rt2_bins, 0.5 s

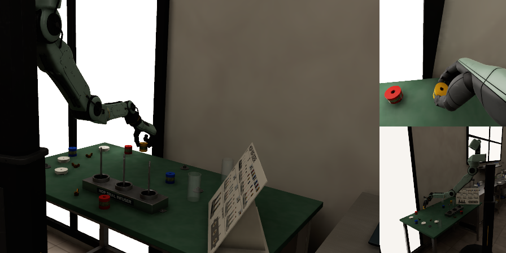R 846 -62 91, 29 23 -93, 62 -78 0, 34, tips 20 28 148, 30 81 150, 8 82 150, -13 51 67. Base. Camera -1035 -795 660, 94 25 -23, 27 -96 5

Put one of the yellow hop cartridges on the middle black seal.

0 98 114 156 128 128 110 213 127 130 128 128 128 128 128 127 128 128 128 128 128 128 128
